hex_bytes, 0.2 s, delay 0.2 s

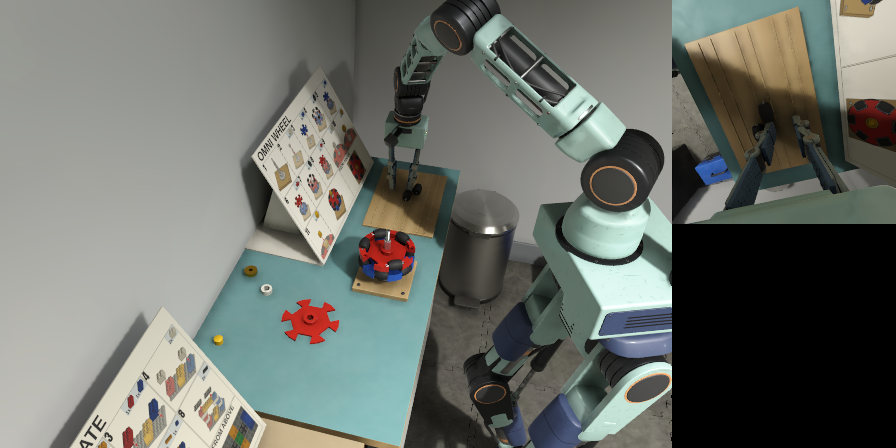R 168 962 1303, 0 100 0, -96 0 27, 31. Base. Camera 996, 0 65 76, 100 0 0

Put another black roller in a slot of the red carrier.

8BB77B781800800800C6C800800800
